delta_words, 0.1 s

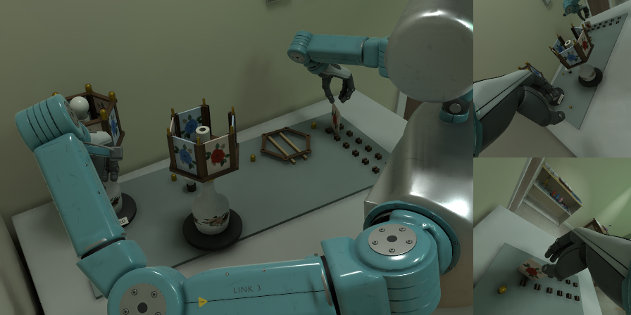R 263 800 1332, 7 100 1, 98 -7 20, 15, tips 15 32 124, 24 62 125, 7 62 126. L -257 573 693, 0 100 0, -2 0 -100, 34, tips 15 -22 124, 24 -71 125, 7 -71 125. Base. Camera 927, -3 60 80, 100 5 0

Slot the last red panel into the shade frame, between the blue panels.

R down 2 away 1 open 1t500499500i500500500m500500500 L right 0 tipaway 0 close 1t500500500i500501500m500500500 B500500500
